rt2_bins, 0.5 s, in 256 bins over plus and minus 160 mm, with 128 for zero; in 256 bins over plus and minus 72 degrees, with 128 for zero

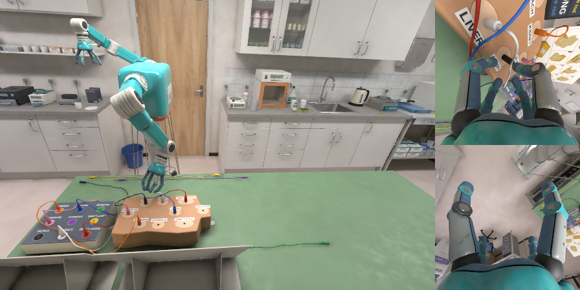R 398 -125 1448, -1 0 -100, 0 100 0, 126, tips 0 -73 123, 72 0 123, 0 72 123, -72 0 123. L -86 596 992, 34 56 -76, -49 79 37, 29, tips 0 20 123, 31 0 125, 0 -22 123, -20 0 123. Base. Camera -309 1350 1625, -10 -88 -47, -100 9 5

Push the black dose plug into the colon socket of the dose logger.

0 128 128 128 128 128 128 0 128 128 128 128 128 128 128 128 128 128 128 128 190 107 152 103 106 148 202 128 128 128 122 128 127 128 128 128 128 128 128 128 128 128
